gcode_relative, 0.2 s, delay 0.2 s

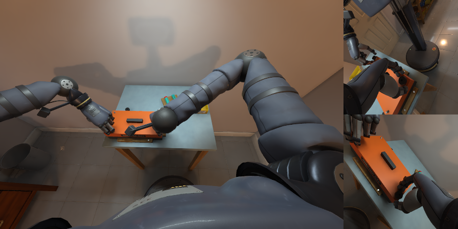R 377 -14 87, -9 0 -100, 99 11 -9, 34, tips 15 22 124, 23 72 126, 6 71 125, -10 40 66, -22 39 60. L 441 221 88, 6 5 -100, 72 69 8, 35, tips 15 -22 125, 24 -72 125, 6 -71 125, -10 -40 66, -22 -39 60. Base. Head -14 55. Camera 121 -18 564, 56 -14 -82, -24 -97 0

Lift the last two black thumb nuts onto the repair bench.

T1 G91 G1 X0.2 Y0.7 Z-0.1 A0.2 B-0.1 C-22.7 S34.4
T2 G91 G1 X0.1 Y0.2 Z0.0 A0.1 B0.1 C-22.2 S34.3
